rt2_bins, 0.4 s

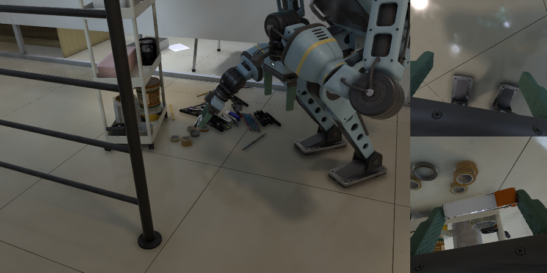R 430 -310 127, 57 -23 -79, 41 91 2, 91. L 336 99 362, 0 0 -100, 0 -100 0, 110. Camera 866 964 812, -29 -82 -49, -93 35 -4

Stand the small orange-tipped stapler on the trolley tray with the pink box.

0 140 111 146 142 149 68 57 128 128 128 128 128 128 0
